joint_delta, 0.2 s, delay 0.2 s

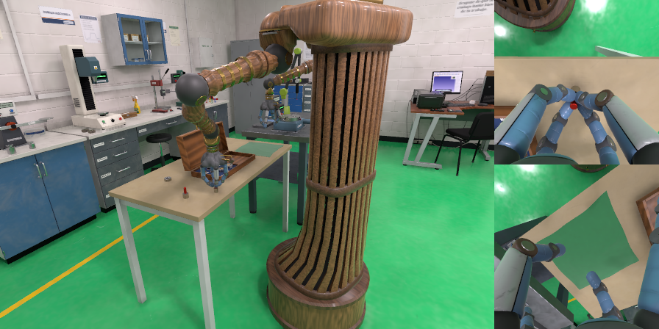R joints 47 90 -111 106 84 -70 25, 647 -231 200, 0 -1 -100, 82 58 0, 60, tips 0 -40 179, 146 0 157, 0 40 179, -146 0 158. L joints 99 83 -137 129 50 -61 22, 314 461 51, 0 0 -100, -93 38 0, 9, tips 0 7 178, 15 0 175, 0 -21 178, -16 0 175. Torso joints 466. Base. Camera -815 1125 641, 74 -57 -35, -62 -78 -4

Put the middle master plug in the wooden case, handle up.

R500500500500500500500501t500500500i501500500m500500500r501500501 L498517519520520489505491t500490494i490500494m500516491r510500494 B500500500
